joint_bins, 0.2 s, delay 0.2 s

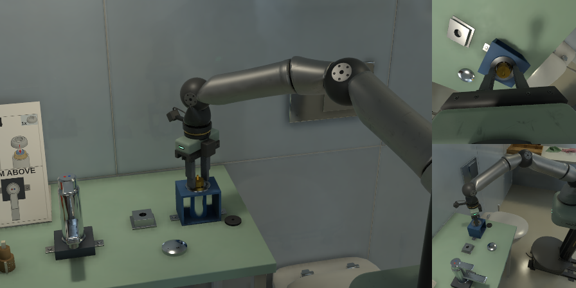R joints -15 66 47 58 -45 72 -160, 597 394 104, 0 0 -100, 59 -81 0, 40. Torso joints 530. Camera -838 687 898, 88 -21 -43, -23 -97 0

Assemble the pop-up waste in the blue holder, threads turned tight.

128 128 128 128 128 128 128 92 128
